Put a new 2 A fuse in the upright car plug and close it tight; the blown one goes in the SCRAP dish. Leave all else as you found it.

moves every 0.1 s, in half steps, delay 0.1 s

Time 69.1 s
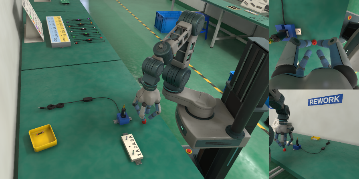C536 R527672439500600500592500461032t500474658i526500657m500525658r474500658e568573487

R500500500
hold
hold
R500516500
R500534500t500506500i495500500m500495500r506500500
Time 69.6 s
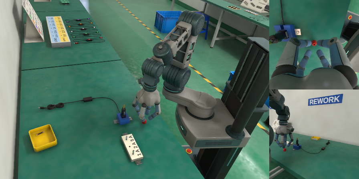C536 R527673439500600500592500461032t500474658i526500657m500525658r474500658e568573487

R500538500
R500528500t500506500i495500500m500495500r506500500
R500516500t500506500i495500500m500494500r506500500
Rt500506500i495500500m500494500r506500500
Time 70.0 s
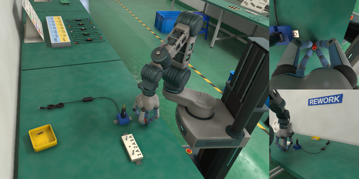C536 R527679439501600500592499461022t500480658i521500658m500521658r480500658e566573484

Rt500506500i495500500m500494500r506500500
Rt500501499i500500499m500500499
Rt500504497i495500497m500494496r506500496
Rt500507496i490500495m500489494r510500494
